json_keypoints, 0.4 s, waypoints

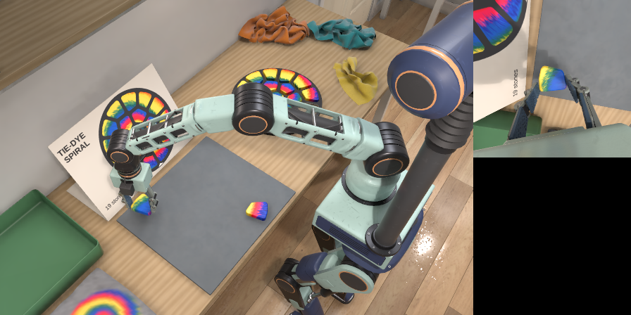R 548 391 75, 1 0 -100, -89 -45 -1, 64. Base. Camera -95 760 1224, 36 -47 -80, -79 -61 0
{"arm": {"points": [546.8, 391.4, 194.6, 585.0, 410.0, 74.8, 510.1, 372.6, 74.4]}, "base": [0.0, 0.0, 0.000]}

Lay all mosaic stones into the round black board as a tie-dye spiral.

{"arm": {"points": [552.5, 251.0, 199.4, 585.8, 275.6, 79.6, 520.4, 227.1, 79.2]}, "base": [-0.2, 0.0, 0.000]}
